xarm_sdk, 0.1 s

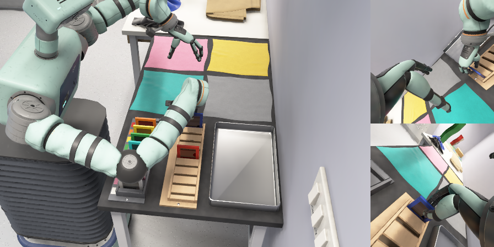R 539 32 76, 0 -1 -100, -1 100 -1, 15, tips 13 25 105, 18 53 105, 3 53 106. L 500 138 232, 0 0 -100, -100 0 0, 81, tips 13 10 103, 18 -89 104, 3 -90 105. Base. Camera 628 -935 973, -8 71 -70, 99 11 0
right.set_servo_cartesian([538.7, 32.2, 75.6, -179.6, -0.2, -179.7])
right.set_gripper_position(163)
right.move_thumb(12.9, 25.1, 104.6)
right.move_index(17.5, 53.0, 105.2)
right.move_middle(3.4, 53.2, 105.7)
left.set_servo_cartesian([500.0, 137.6, 232.4, 179.9, 0.0, -89.9])
left.set_gripper_position(850)
left.move_thumb(12.7, 10.3, 103.3)
left.move_index(17.8, -89.0, 104.3)
left.move_middle(3.4, -89.5, 105.2)
base.move(0.0, 0.0, 0.0)

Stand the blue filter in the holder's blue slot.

right.set_servo_cartesian([538.4, 27.5, 75.0, -179.6, -0.2, -179.7])
right.set_gripper_position(168)
right.move_thumb(12.9, 24.8, 104.6)
right.move_index(17.5, 52.9, 105.2)
right.move_middle(4.3, 53.6, 105.8)
left.set_servo_cartesian([499.9, 137.4, 232.4, 179.9, 0.1, -89.9])
base.move(0.2, 0.0, 0.0)
